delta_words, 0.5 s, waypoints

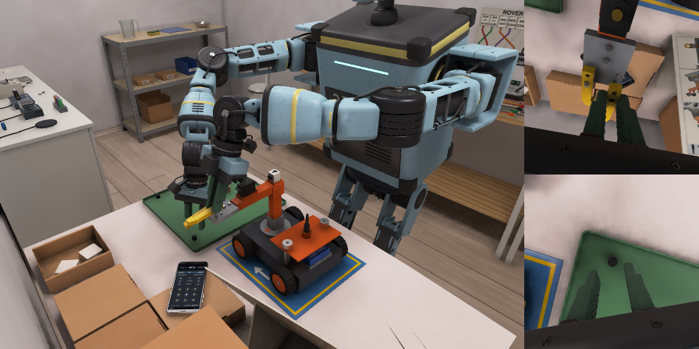R -205 665 839, -8 97 -23, -94 0 33, 31. L -114 470 661, -26 94 -22, 64 0 -77, 13. Base. Camera 1517, -1 51 86, 100 2 0

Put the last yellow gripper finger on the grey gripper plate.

R right 0 L right 1 down 10 away 1 tipnear 1 close 13 B500500500
